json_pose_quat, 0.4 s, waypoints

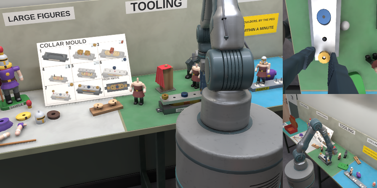R 379 -177 69, 0 0 -100, 87 -49 0, 38. Base. Camera -647 600 691, 81 -37 -45, -44 -90 -5
{"arm": {"position": [0.379, -0.177, 0.069], "rotation": [0.001, -0.862, -0.507, -0.002], "gripper": 0.038}, "base": [0.000, 0.000, 0.000]}

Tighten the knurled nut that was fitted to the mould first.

{"arm": {"position": [0.382, -0.168, 0.107], "rotation": [0.003, -0.843, -0.538, -0.002], "gripper": 0.041}}
